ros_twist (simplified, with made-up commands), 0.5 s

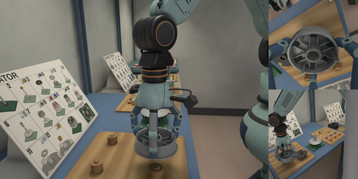R 270 397 92, 0 0 -100, 64 77 1, 96, tips 0 -57 147, 49 28 147, -48 27 147. Base. Camera 97 788 342, 48 -83 -27, -87 -49 -4

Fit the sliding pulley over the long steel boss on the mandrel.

twist: {linear: {x: 0.086, y: -0.190, z: 0.081}, angular: {x: -0.01, y: 0.00, z: 0.04}}
gripper: {position: 0.081}
thumb: {thumb_x: 0.000, thumb_y: 0.000, thumb_z: 0.000}
index: {index_x: 0.000, index_y: 0.000, index_z: 0.000}
middle: {middle_x: 0.000, middle_y: 0.000, middle_z: 0.000}
cmd_vel: {linear: {x: 0.000, y: 0.000}, angular: {z: 0.000}}
